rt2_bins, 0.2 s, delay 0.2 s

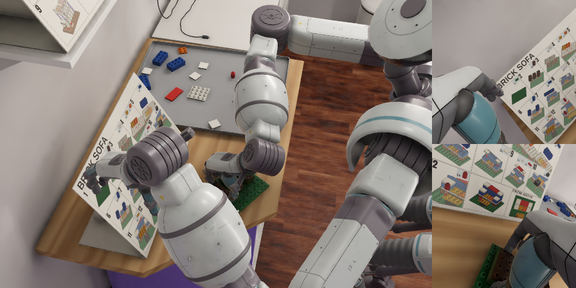R 503 313 32, 1 2 -100, 96 -27 1, 37, tips 21 18 153, 21 97 154, 9 55 80. L 578 605 303, 0 0 -100, -100 0 0, 119, tips 21 14 152, 30 -130 154, 6 -130 154. Base. Camera 107 1064 1183, 32 -58 -75, -87 -49 1

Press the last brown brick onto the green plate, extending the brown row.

0 128 128 125 127 127 128 209 128 129 128 129 128 127 128 128 127 128 128 128 128 128 128 0 128 128 128 128 128 128 128 128 128 128 128 128
